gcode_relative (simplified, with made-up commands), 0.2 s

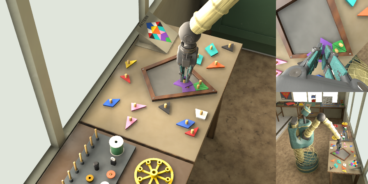R 613 -407 82, 1 2 -100, -100 -3 -1, 11. Base. Camera 523 787 1281, 16 -65 -74, -97 -23 -2

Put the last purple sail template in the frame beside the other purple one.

G91 G1 X-11.9 Y-38.8 Z-2.1 A-0.1 B0.0 C1.3 S6.9
